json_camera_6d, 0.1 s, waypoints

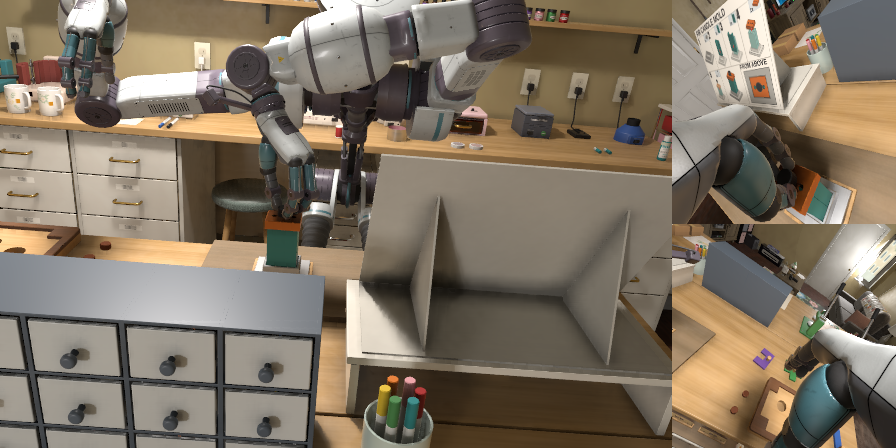R -478 -283 1131, -7 91 40, -3 40 -92, 119, tips 21 -13 152, 30 130 154, 6 130 155. L -96 -37 1054, -8 91 40, -77 -32 56, 15, tips 22 -42 152, 34 -79 154, 9 -77 153. Base. Camera 554, 8 -91 -40
{"right": {"position": [-0.478, -0.283, 1.131], "rotation": [0.997, 0.082, -0.001, -0.034, 0.397, -0.917], "gripper": 0.119, "thumb": [0.021, -0.013, 0.152], "index": [0.030, 0.130, 0.154], "middle": [0.006, 0.130, 0.155]}, "left": {"position": [-0.096, -0.037, 1.054], "rotation": [-0.637, 0.259, -0.727, -0.767, -0.315, 0.560], "gripper": 0.015, "thumb": [0.022, -0.042, 0.152], "index": [0.034, -0.079, 0.154], "middle": [0.009, -0.077, 0.153]}, "base": [0.000, 0.000, 0.000]}

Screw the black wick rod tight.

{"right": {"position": [-0.477, -0.283, 1.131], "rotation": [0.997, 0.083, 0.000, -0.033, 0.397, -0.917], "gripper": 0.119, "thumb": [0.021, -0.013, 0.152], "index": [0.030, 0.130, 0.154], "middle": [0.006, 0.130, 0.155]}, "left": {"position": [-0.095, -0.037, 1.054], "rotation": [-0.978, 0.003, -0.208, -0.191, -0.412, 0.891], "gripper": 0.001, "thumb": [0.023, -0.060, 0.146], "index": [0.032, -0.067, 0.151], "middle": [0.008, -0.068, 0.150]}, "base": [0.000, 0.000, 0.000]}
